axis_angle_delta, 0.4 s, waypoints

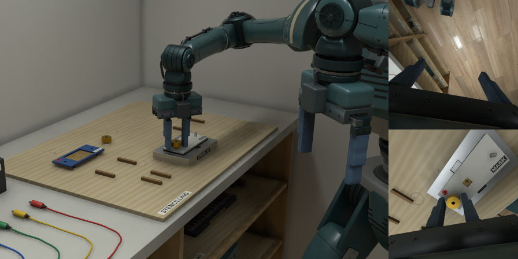R 353 -355 54, 0 -1 -100, -100 -2 0, 32. L 342 238 245, 0 0 -100, 0 100 0, 110. Base. Camera 819 887 567, -36 -87 -34, -93 37 2

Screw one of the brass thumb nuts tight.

right position: 0.0 0.0 -0.1; rotation: 0.00 0.00 1.00 29.6; gripper: 1.6
base: 0.0 0.0 0.0
